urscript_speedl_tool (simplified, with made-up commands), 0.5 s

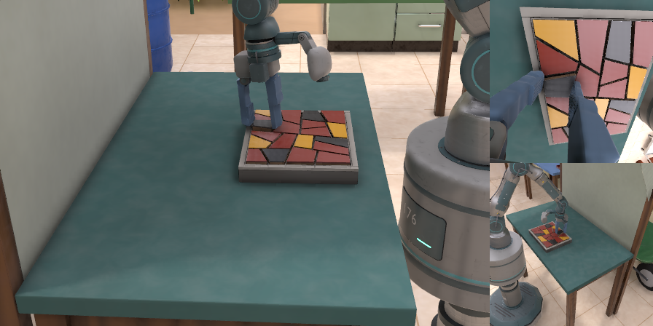R 47 548 1280, 13 99 -6, 91 -15 -39, 47. Base. Camera 604, -1 45 89, 100 2 0

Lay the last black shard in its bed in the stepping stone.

speedl(in_tool([0.001, -0.002, 0.004, 0.00, 0.00, 0.00]), a=5)
rq_move(136)
set_base([0.000, 0.000, 0.000])
